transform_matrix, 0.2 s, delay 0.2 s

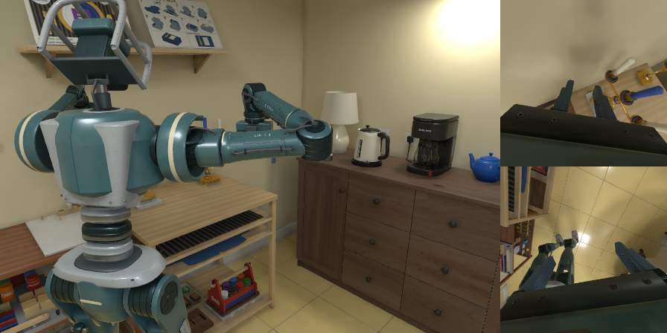R 299 -335 409, 0 0 -100, 0 -100 0, 110. L 656 565 452, 66 27 -70, 39 -92 0, 36. Base. Camera -729 -584 696, 93 24 -28, 25 -97 -2
right matrix: 1.000 0.001 0.000 0.299 0.001 -1.000 0.004 -0.335 0.000 -0.004 -1.000 0.409; gripper: 0.110
left matrix: 0.649 0.386 0.656 0.656 0.272 -0.923 0.273 0.565 0.710 0.001 -0.704 0.452; gripper: 0.036
base: 0.000 0.000 0.000

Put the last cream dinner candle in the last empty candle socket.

right matrix: 1.000 0.001 0.000 0.300 0.001 -1.000 0.004 -0.335 0.000 -0.004 -1.000 0.409
left matrix: 0.620 0.472 0.627 0.621 0.332 -0.881 0.336 0.603 0.711 0.000 -0.703 0.359
